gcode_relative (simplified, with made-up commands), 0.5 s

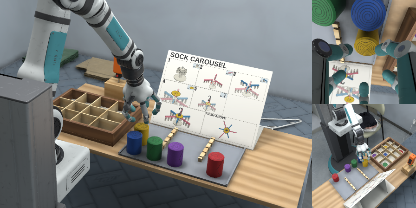R 540 -117 464, 33 -8 -94, 75 63 21, 69, tips 0 -43 146, 40 -13 146, 25 34 147, -25 34 147, -40 -13 146. Camera -841 -644 1257, 84 29 -46, 35 -93 6

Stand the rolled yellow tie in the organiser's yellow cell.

G91 G1 X-0.4 Y0.0 Z-22.5 A2.0 B6.4 C0.1 S69.3
